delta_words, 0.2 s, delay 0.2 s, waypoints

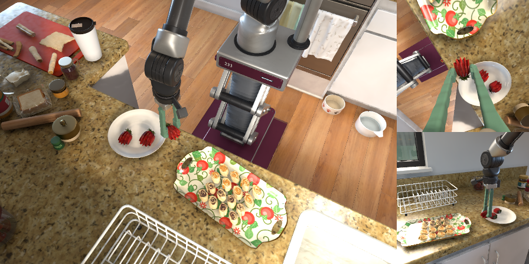R -79 744 499, -1 100 0, -69 -1 -73, 35. Camera 826, 1 84 55, 100 -1 0

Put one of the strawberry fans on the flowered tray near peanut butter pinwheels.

R right 69 up 2 near 54 tipaway 0 close 1
